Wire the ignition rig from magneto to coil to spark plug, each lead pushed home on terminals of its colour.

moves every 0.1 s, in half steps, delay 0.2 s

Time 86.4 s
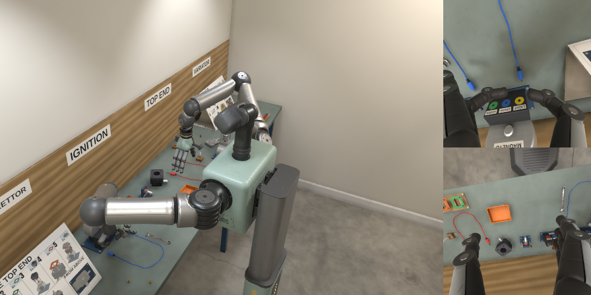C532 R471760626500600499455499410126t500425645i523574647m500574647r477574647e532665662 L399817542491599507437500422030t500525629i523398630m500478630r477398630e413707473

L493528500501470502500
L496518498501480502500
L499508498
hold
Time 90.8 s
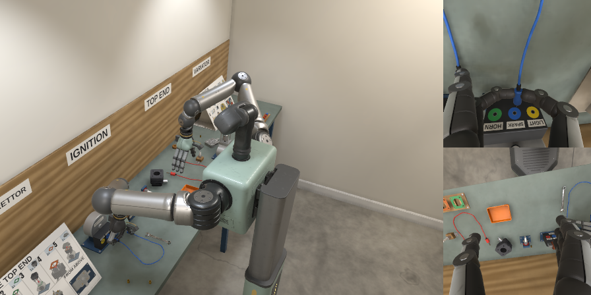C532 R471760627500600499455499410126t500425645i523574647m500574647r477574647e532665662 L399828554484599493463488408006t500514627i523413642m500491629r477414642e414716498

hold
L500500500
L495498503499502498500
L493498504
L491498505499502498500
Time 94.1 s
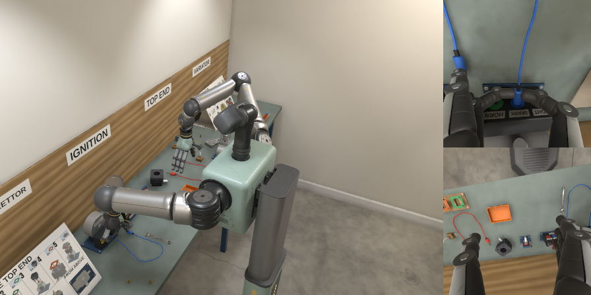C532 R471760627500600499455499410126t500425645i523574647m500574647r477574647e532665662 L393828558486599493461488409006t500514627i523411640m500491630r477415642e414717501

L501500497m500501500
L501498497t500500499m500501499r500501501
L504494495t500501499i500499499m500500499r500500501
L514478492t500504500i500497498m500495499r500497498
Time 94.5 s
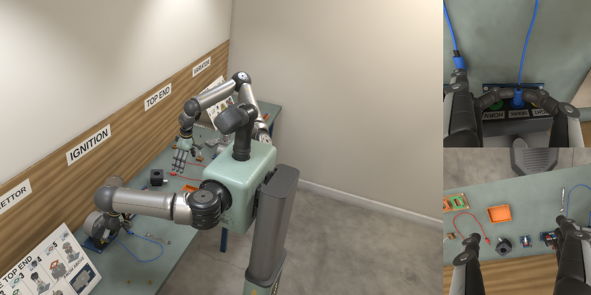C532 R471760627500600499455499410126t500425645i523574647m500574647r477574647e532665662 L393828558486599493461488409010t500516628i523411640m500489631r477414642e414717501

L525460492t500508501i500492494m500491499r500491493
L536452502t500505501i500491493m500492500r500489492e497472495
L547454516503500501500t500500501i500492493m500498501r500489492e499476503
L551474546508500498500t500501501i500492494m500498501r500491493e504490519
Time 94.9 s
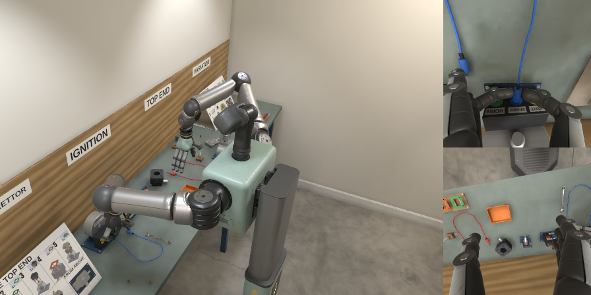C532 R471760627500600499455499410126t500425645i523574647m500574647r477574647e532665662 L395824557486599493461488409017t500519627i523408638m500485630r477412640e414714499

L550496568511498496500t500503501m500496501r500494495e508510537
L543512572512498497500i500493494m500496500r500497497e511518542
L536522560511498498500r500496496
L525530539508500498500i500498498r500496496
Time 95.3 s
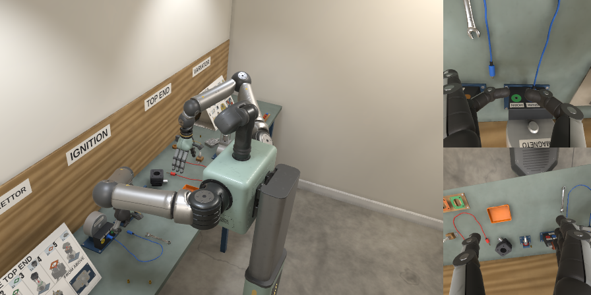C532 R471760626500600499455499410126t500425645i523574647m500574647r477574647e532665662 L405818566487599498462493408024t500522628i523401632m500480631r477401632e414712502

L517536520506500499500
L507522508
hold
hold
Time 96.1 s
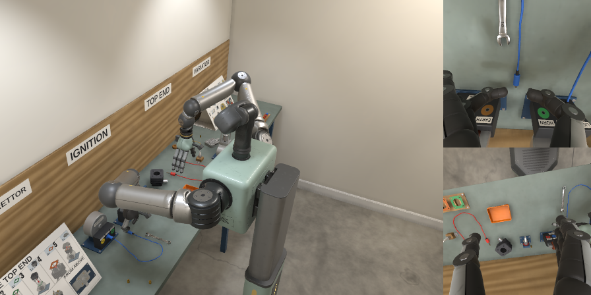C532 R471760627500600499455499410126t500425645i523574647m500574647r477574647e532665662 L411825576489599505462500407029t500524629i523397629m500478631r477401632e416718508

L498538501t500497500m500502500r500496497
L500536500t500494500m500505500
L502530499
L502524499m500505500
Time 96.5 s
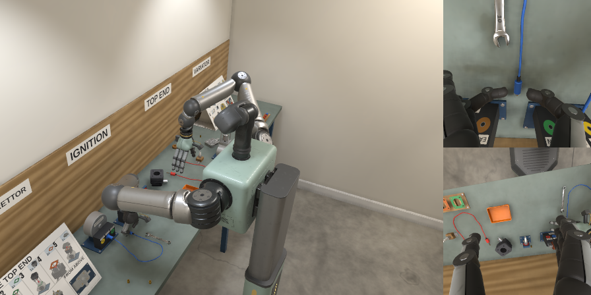C532 R471760627500600499455499410126t500425645i523574647m500574647r477574647e532665662 L410833577489599504462500408028t500523629i523397629m500478631r477399631e418723510

L501516497t500497500m500505500
L501510497m500505500
Lt500497500m500505500
Lt500497500m500505500
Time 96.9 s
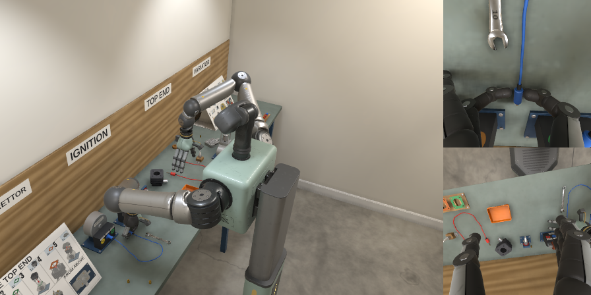C532 R471760627500600499455499410126t500425645i523574647m500574647r477574647e532665662 L410838577489599505462500408017t500518629i523397628m500485630r477397629e419726511

Lt500497500m500505500
Lt500497498i500502502m500506497r500501501
Lt500488492i500505505m500520486r500504503
L501500497t500480485i500506505m500530473r500506505
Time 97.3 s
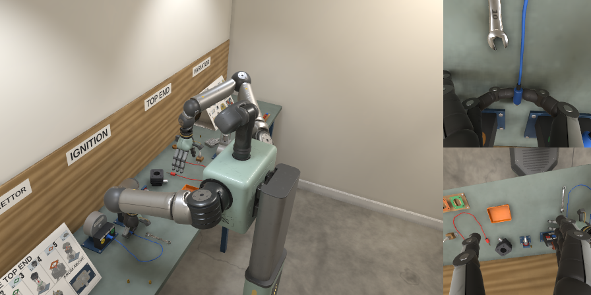C532 R471760627500600499455499410126t500425645i523574647m500574647r477574647e532665662 L410838577489599505462500408010t500516629i523397628m500489630r477397629e419726511

L501478497t500478484m500532470r500506505
L503454498t500477484i500506505m500533471r500506505e493470504
L505430501i500506505r500506505
L508416505498500501500i500506505r500507505
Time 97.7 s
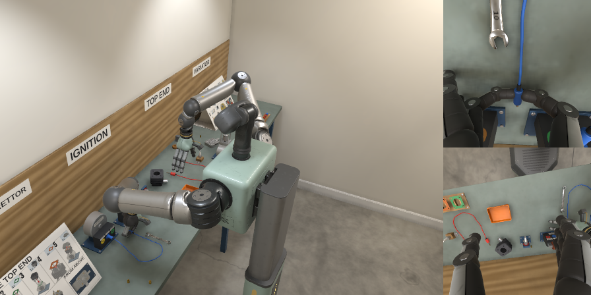C532 R471760627500600499455499410126t500425645i523574647m500574647r477574647e532665662 L410836577489599505462501408006t500514627i523401632m500491628r477403634e418726510

L511402510497500502500i500506505m500533469r500507505
L517398518i500507505r500504503
L533414536494500501500i500506504r500504502e514448550
L549444550489498504500i500503502r500501500e532450586
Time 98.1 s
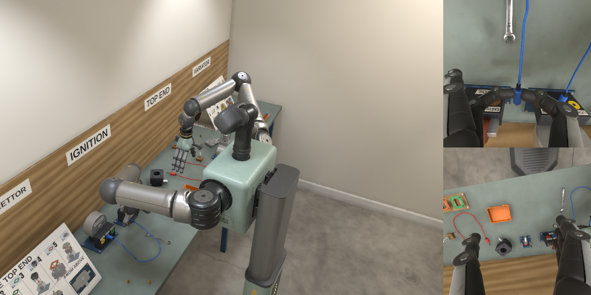C532 R471760627500600499455499410126t500425645i523574647m500574647r477574647e532665662 L412817579488599504461499408006t500514627i523407637m500490629r477411640e416715510

L556494560487498505500i500503502e549482606
L553540557489500504500i500503502r500504502e555522600
L531568540492500502500e547548572
L505574525i500501500r500506503e537550550
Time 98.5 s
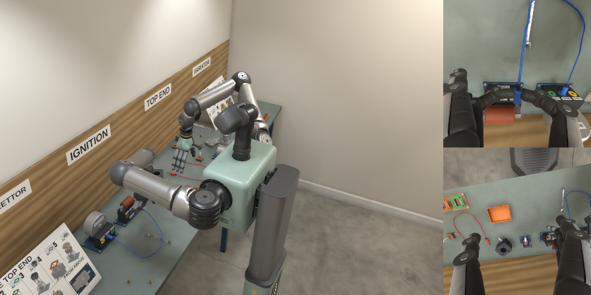C532 R471760627500600499455499410126t500425645i523574647m500574647r477574647e532665662 L422810590485599496462491408006t500514627i523412641m500490629r477413641e422706525

L482562513e525546530
L470544513500500500500r500504502e523544523
L469532511i500503502r500504502
L476520510i500505502
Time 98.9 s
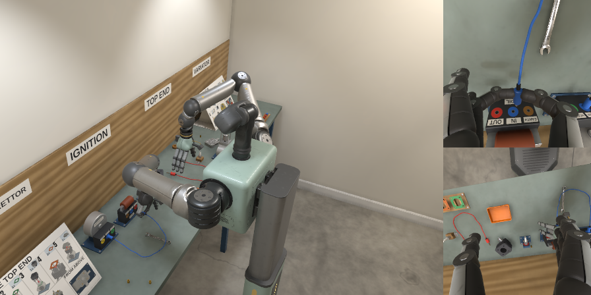C532 R471760627500600499455499410126t500425645i523574647m500574647r477574647e532665662 L421824596484599493462488408006t500514627i523414642m500490629r477419644e430716536

L486508504
hold
L501498497i500503501
hold
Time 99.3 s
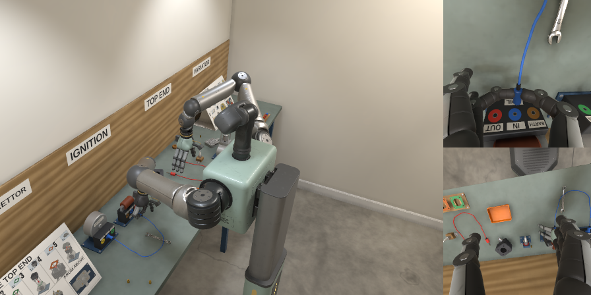C532 R471760627500600499455499410126t500425645i523574647m500574647r477574647e532665662 L417828598484599493462487408006t500514627i523419644m500490629r477422645e434721539

hold
hold
L497498499
L494496501499500498500
L492496502
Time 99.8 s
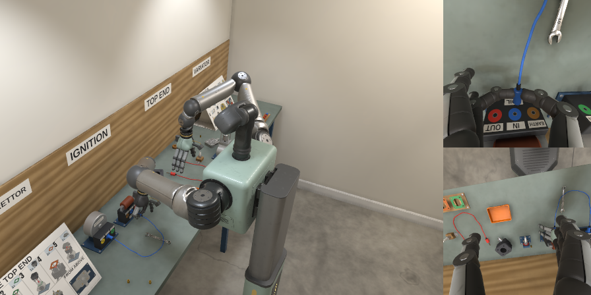C532 R471760627500600499456499410126t500425645i523574647m500574647r477574647e532665662 L417828598484599493462488408006t500514627i523422645m500490629r477422645e434721539

L492496502501500497500
L492496502501500497500
L492494502499500498500
L491496501
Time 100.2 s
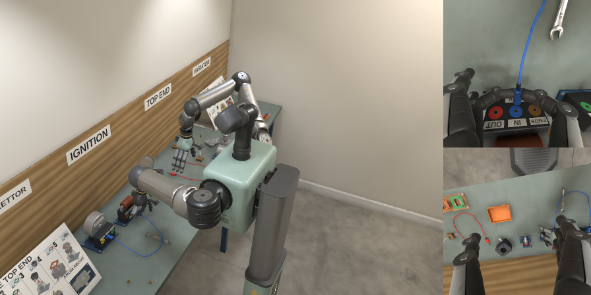C532 R471760627500600499455499410126t500425645i523574647m500574647r477574647e532665662 L415828600486599493462488408006t500514627i523422645m500490629r477422645e435721541

L491498501
L491498501
L491498501
L491498501
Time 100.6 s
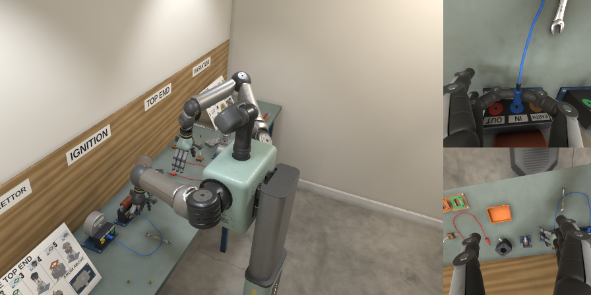C532 R471760627500600499455499410126t500425645i523574647m500574647r477574647e532665662 L413828601486599492462488408006t500514627i523422645m500490629r477422645e437722542

L489498502
L487498501
L485496502
L483496503
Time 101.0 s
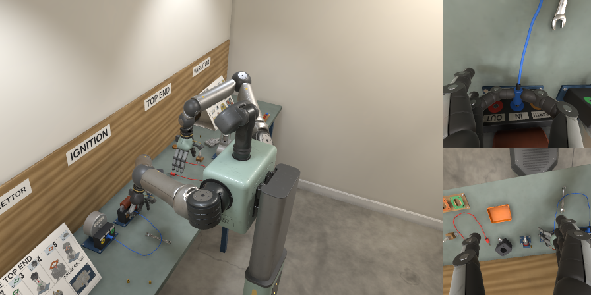C532 R471760626500600499455499410126t500425645i523574647m500574647r477574647e532665662 L411828601487599492462487408006t500514627i523422645m500490629r477422645e438722544

L479498503
L477498504
L479498503
hold
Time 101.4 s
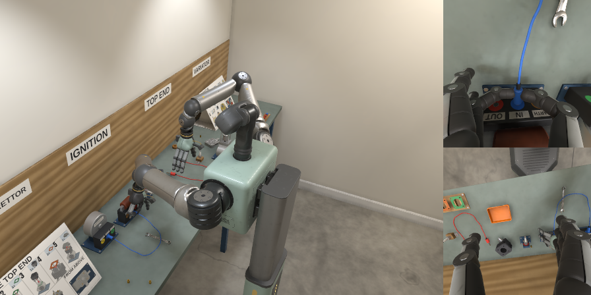C532 R472760626500600499455499410126t500425645i523574647m500574647r477574647e532665662 L410828602486599492462487408006t500514627i523422645m500490629r477422645e440723545

hold
hold
L488498500
L496498498
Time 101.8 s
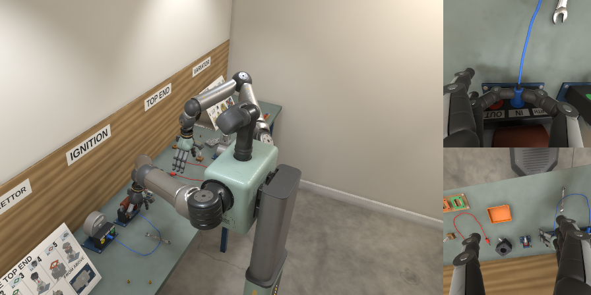C532 R472760626500600499455499410126t500425645i523574647m500574647r477574647e532665662 L409828602487599492461487409006t500514627i523422645m500491629r477422645e441724546

L501498495
L508498493
L508498493
hold
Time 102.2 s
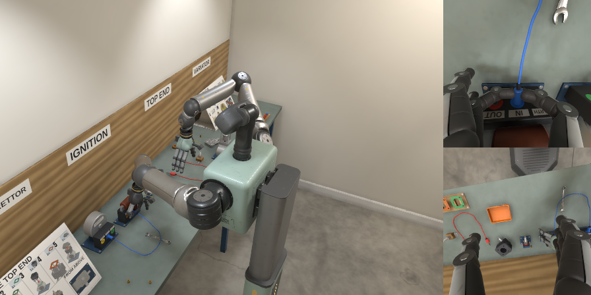C532 R471760627500600499455499410126t500425645i523574647m500574647r477574647e532665662 L410828602486599492462488408006t500514627i523422645m500490629r477422645e439723544

hold
Lt500484491i500499500m500532475r500499499
Lt500496506i500493497m500518497r500492496
Lt500522521i500486492m500482520r500486492
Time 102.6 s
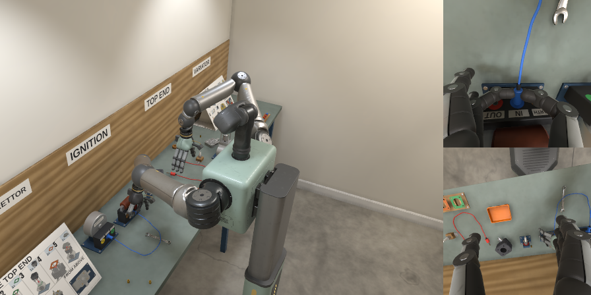C532 R471760627500600499455499410126t500425645i523574647m500574647r477574647e532665662 L410828602486599492462488408006t500514627i523422645m500490629r477422645e438722544

Lt500551518i500483489m500448519r500483490
Lt500555510i500484489m500441512r500485490
Lt500540500m500453499r500488490
Li500493494m500476495
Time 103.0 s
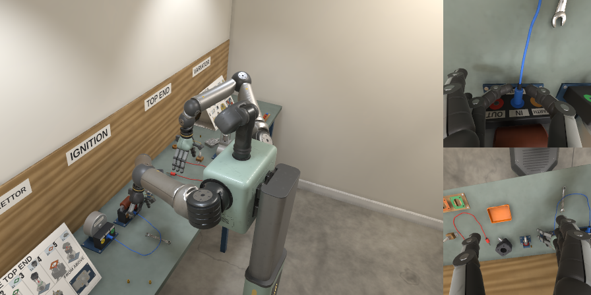C532 R471760627500600499455499410126t500425645i523574647m500574647r477574647e532665662 L411827601486599492462487408040t500532646i523410638m500474648r477410639e438722543

Lt500511497
hold
L507486496t500505498r500499500
L514468492r500500501
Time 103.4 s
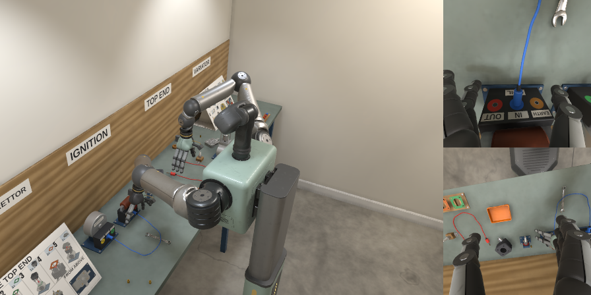C532 R471760627500600499456499410126t500425645i523574647m500574647r477574647e532665662 L410828601486599492462487408126t500572646i523399630m500428647r477399630e438722543

L519452489503500501500t500501500r500500501
L527440486507500500500
L530436484510502501500
L532442483513502502500t500499500r500499499
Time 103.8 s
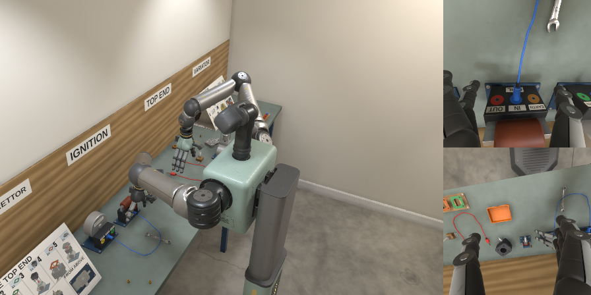C532 R471760627500600499455499410126t500425645i523574647m500574647r477574647e532665662 L413822601486599493462488408126t500576645i523398629m500427647r477397629e434718540

L532450483515500502500
L527460484514500501500e472472456
L519472489510500501500e483480475
hold
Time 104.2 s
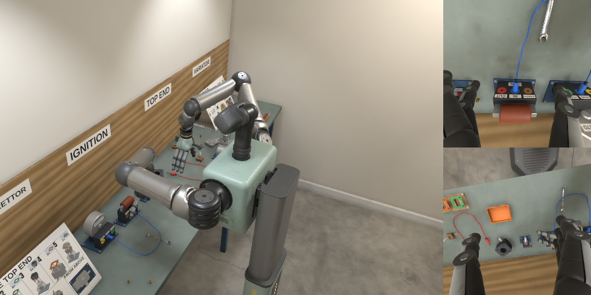C532 R471760627500600499455499410126t500425645i523574647m500574647r477574647e532665662 L420810598485599502461496408126t500575645i523398629m500427647r477399631e425710529

hold
hold
hold
hold
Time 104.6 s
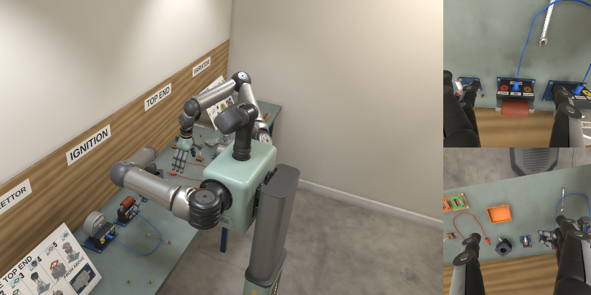C532 R471760627500600499455499410126t500425645i523574647m500574647r477574647e532665662 L422807597484599507461500408126t500575645i523398629m500427647r477399630e423707525

hold
L501500495
hold
hold
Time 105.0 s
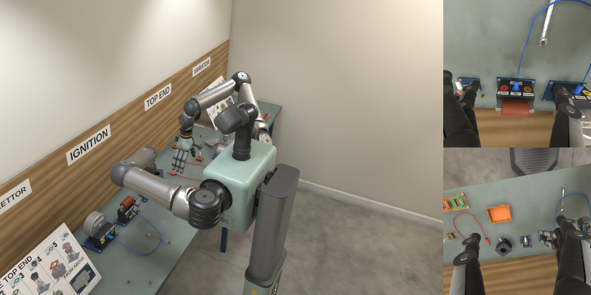C532 R471760627500600499455499410126t500425645i523574647m500574647r477574647e532665662 L422807596484599507461500408126t500575645i523398629m500427647r477399630e423707525

L501498497
hold
L501496497
R501490497e496492500 L501490497e500494500
R501476497e496478500 L501476497e500480500
R502462496e496464500 L501462497e500466500
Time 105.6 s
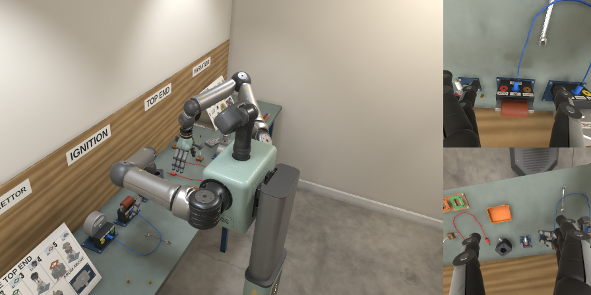C532 R471760627500600499455499410126t500425645i523574647m500574647r477574647e532665662 L422807596484599506461500408126t500575645i523398629m500427647r477399630e422707525

R502452496e497456499 L502452496e500456500
R502442496e499452498 L502442496e500450500
R501444497e498454497 L501444497e500452500
R500452496e496458498 L501454497e501458502
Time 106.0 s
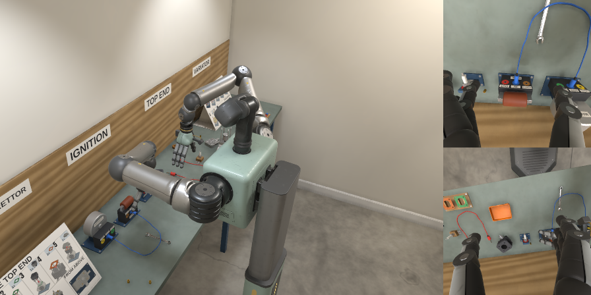C532 R471751627500600499455499410126t500425645i523574647m500574647r477574647e532658662 L422798596484599507461500408126t500575645i523398629m500427647r477399630e422700525

R500460496e495462499 L502462496e501464502
R501462497e496462500 L501462497e501464502
R501460497e496462500 L501460497e501462502
R502458496e496460500 L501458497e501460502
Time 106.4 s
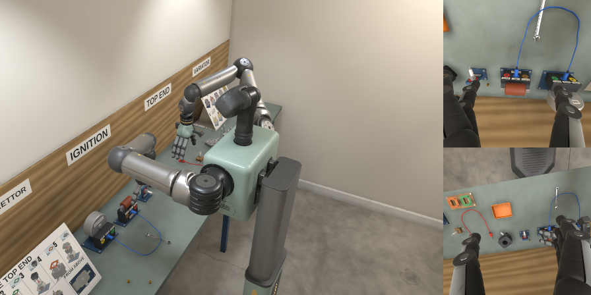C532 R471741627500600499455499410126t500425645i523574647m500574647r477574647e533648662 L422788596484599507461500408126t500575645i523398629m500427647r477399630e422690524

R502460496e496460500 L503460498e501462502
R502470496e491464501 L502470496e502468503
R501482497e491478501 L501482497e502480503
L501494497
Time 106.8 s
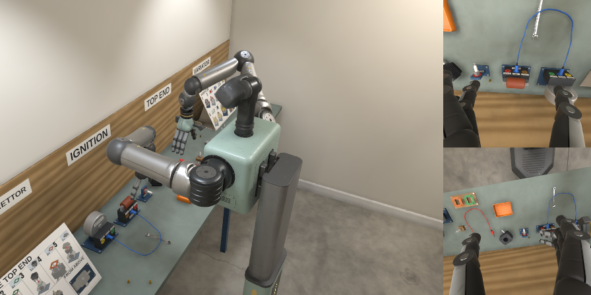C532 R471733627500600499455499410126t500425645i523574647m500574647r477574647e533640662 L422780596484599507461500408126t500575645i523398629m500427647r477399630e422682524

hold
hold
hold
hold
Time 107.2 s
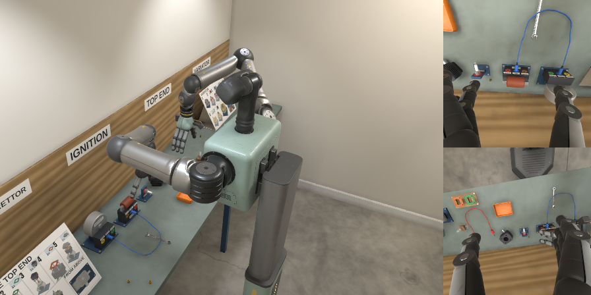C532 R471732627500600499455499410126t500425645i523574647m500574647r477574647e532637662 L422779596484599506461500408126t500575645i523398629m500427647r477399630e422679525

B500498500
B501493501
B503486501
B504479502
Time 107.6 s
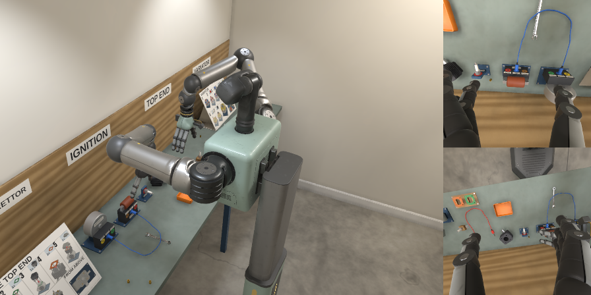C532 R471732627500600499456500410126t500425645i523574647m500574647r477574647e532637662 L422779596484599507461500408126t500575645i523398629m500427647r477399630e423679525

B505473502
B507466503
B508460503
B508456504
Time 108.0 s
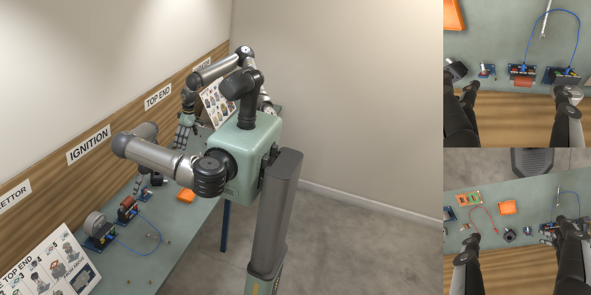C532 R473732636500600499456500410126t500425645i523574647m500574647r477574647e534637670 L425779605484599507462500408126t500575645i523398629m500427647r477399630e425679532

B509451504
B510448505
B511443505
B511441505
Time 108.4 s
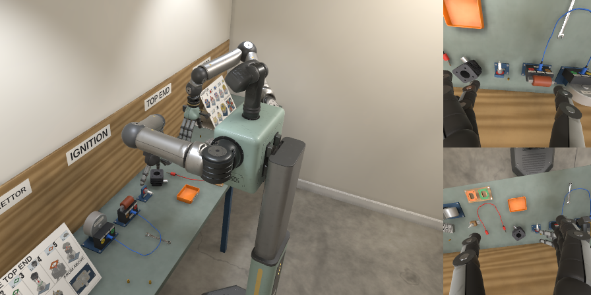C532 R478732655500600499457500410126t500425645i523574647m500574647r477574647e537637689 L429779623484599506463500407126t500575645i523398629m500427647r477399630e430679549

B512438505
B512437506
B512436506
B512434505
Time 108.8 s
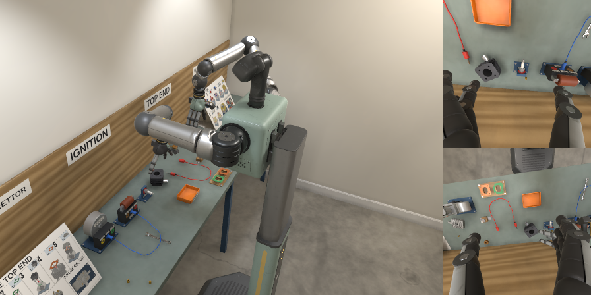C532 R483732680500600499459499409126t500425645i523574647m500574647r477574647e542637714 L435779647484599506465500406126t500575645i523398629m500427647r477399630e437679573

B512434505
B512436506
B512439506
B511442505
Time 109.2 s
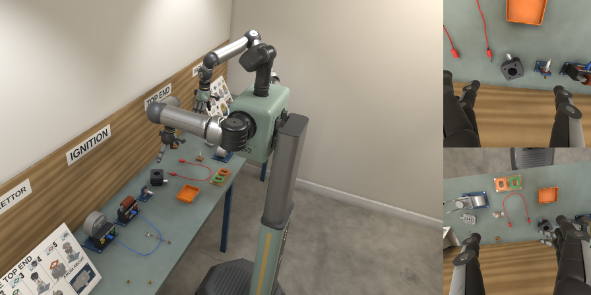C532 R488732706500600499460499408126t500425645i523574647m500574647r477574647e547637741 L441779673484599506466500406126t500575645i523398629m500427647r477399630e444679599

B511444505
B510449504
B509453504
B508458504
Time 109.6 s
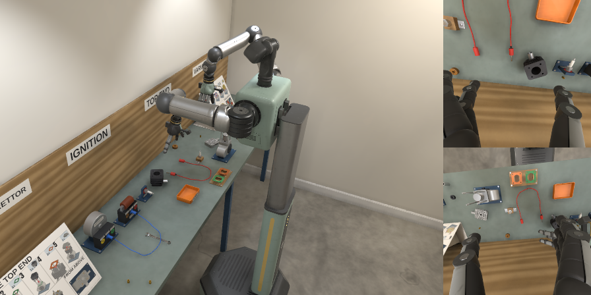C532 R492732730500600499462499408126t500425645i523574647m500574647r477574647e550637766 L446779696484599505468500405126t500575645i523398629m500427647r477399630e450679622

B507463503
B506468502
R501498495 B505476502
B503482502
